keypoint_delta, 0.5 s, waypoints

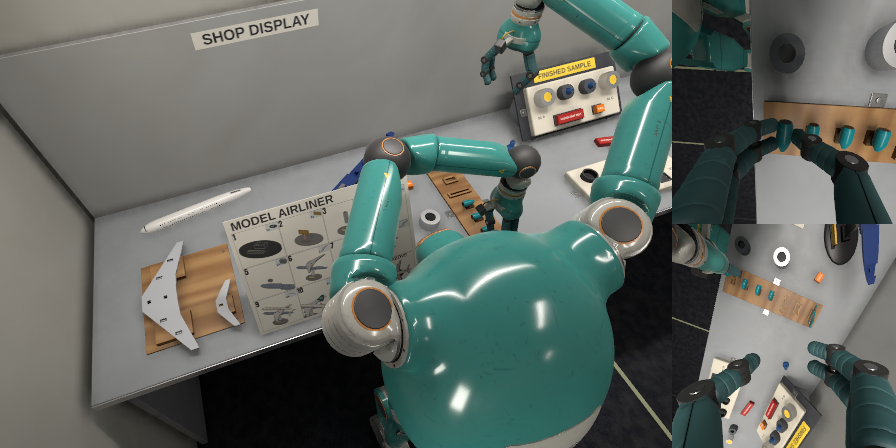R 377 570 841, 1 100 -1, -70 1 71, 52, tips 0 -35 146, 12 34 146, -12 34 146. L 379 850 610, 2 100 -5, -33 6 94, 11, tips 0 15 145, 12 -14 147, -12 -13 147. Base. Camera 930, -3 80 60, 100 3 0

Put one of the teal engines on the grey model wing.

R500500500496500503503500497t500501499i500500500m500500500 L357369506502499488495501510t500485493i500514495m500513495 B500500500
